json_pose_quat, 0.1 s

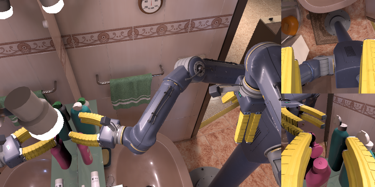R 838 116 228, 97 -24 -7, -24 -97 0, 60. L 323 170 350, 0 0 -100, 3 -100 0, 110. Camera 608 542 943, 0 -63 -78, -100 1 0
{"right": {"position": [0.838, 0.116, 0.228], "rotation": [0.083, 0.726, -0.090, 0.677], "gripper": 0.060}, "left": {"position": [0.323, 0.170, 0.350], "rotation": [0.001, 1.000, 0.013, 0.000], "gripper": 0.110}}

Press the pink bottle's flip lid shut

{"right": {"position": [0.829, 0.106, 0.225], "rotation": [0.084, 0.727, -0.090, 0.676]}, "left": {"position": [0.324, 0.170, 0.350]}}
